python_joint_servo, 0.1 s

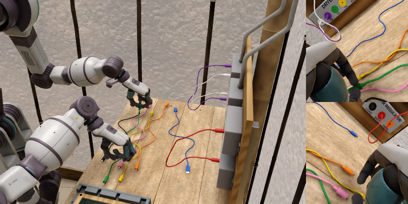R joints 20 38 -52 129 -8 -98 66, 457 -142 43, 4 -15 -99, 97 -24 7, 11, tips 24 36 133, 26 81 135, 8 54 93. L joints 2 27 -10 124 12 -72 13, 524 254 42, 8 10 -99, -99 14 -7, 0, tips 24 -44 133, 27 -71 135, 9 -55 81. Torso joints 568. Base. Camera 602 -1046 872, -1 85 -52, 100 2 0
right.servo_j([0.357, 0.656, -0.906, 2.256, -0.135, -1.717, 1.159])
right.gripper.move(0.011)
right.move_thumb(0.024, 0.036, 0.133)
right.move_index(0.026, 0.081, 0.135)
right.move_middle(0.008, 0.054, 0.093)
left.servo_j([0.027, 0.474, -0.167, 2.160, 0.204, -1.265, 0.235])
left.gripper.move(0.000)
left.move_thumb(0.024, -0.044, 0.133)
left.move_index(0.027, -0.071, 0.135)
left.move_middle(0.009, -0.055, 0.081)
torso.move(0.568)
base.move(0.000, 0.000, 0.000)

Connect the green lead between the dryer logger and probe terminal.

left.servo_j([0.029, 0.473, -0.169, 2.159, 0.204, -1.266, 0.235])
left.move_thumb(0.026, -0.055, 0.127)
left.move_index(0.029, -0.058, 0.128)
left.move_middle(0.009, -0.056, 0.080)
